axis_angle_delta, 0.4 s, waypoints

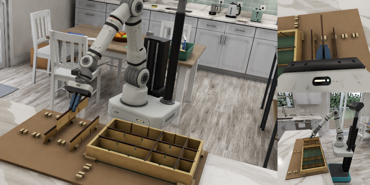R 564 -33 152, 61 12 -78, 19 -98 0, 5. Base. Camera 1666 880 835, -82 -44 -38, -50 86 11

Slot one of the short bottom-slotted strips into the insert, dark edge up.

position: -3.1 14.7 0.0; rotation: -0.37 -0.88 0.28 0.4; gripper: 0.0
base: 0.0 0.0 0.0
